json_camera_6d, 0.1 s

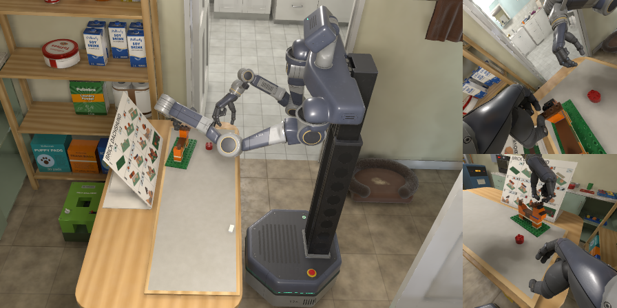R -26 -145 2133, 7 97 24, -98 12 -18, 42, tips 15 18 124, 24 75 125, 6 75 125, -10 40 66, -22 39 59. L -226 -120 1999, -3 71 71, -16 70 -70, 3, tips 17 -34 106, 18 -60 108, 7 -44 74, -10 -40 66, -21 -39 60. Base. Camera 2253, 4 -74 -67
{"right": {"position": [-0.026, -0.145, 2.133], "rotation": [0.206, 0.219, -0.954, -0.976, 0.119, -0.183], "gripper": 0.042, "thumb": [0.015, 0.018, 0.124], "index": [0.024, 0.075, 0.125], "middle": [0.006, 0.075, 0.125], "ring": [-0.010, 0.040, 0.066], "little": [-0.022, 0.039, 0.059]}, "left": {"position": [-0.226, -0.120, 1.999], "rotation": [0.987, 0.129, -0.093, -0.157, 0.697, -0.700], "gripper": 0.003, "thumb": [0.017, -0.034, 0.106], "index": [0.018, -0.060, 0.108], "middle": [0.007, -0.044, 0.074], "ring": [-0.010, -0.040, 0.066], "little": [-0.021, -0.039, 0.060]}, "base": [0.000, 0.000, 0.000]}

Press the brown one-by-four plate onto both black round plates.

{"right": {"position": [-0.026, -0.145, 2.133], "rotation": [0.206, 0.221, -0.953, -0.976, 0.119, -0.183], "gripper": 0.042, "thumb": [0.015, 0.018, 0.125], "index": [0.024, 0.075, 0.126], "middle": [0.006, 0.075, 0.125], "ring": [-0.010, 0.040, 0.066], "little": [-0.021, 0.039, 0.059]}, "left": {"position": [-0.215, -0.116, 1.998], "rotation": [0.987, 0.132, -0.090, -0.159, 0.744, -0.649], "gripper": 0.000, "thumb": [0.017, -0.036, 0.106], "index": [0.018, -0.055, 0.108], "middle": [0.007, -0.044, 0.074], "ring": [-0.010, -0.040, 0.065], "little": [-0.021, -0.039, 0.059]}, "base": [0.000, 0.000, 0.000]}
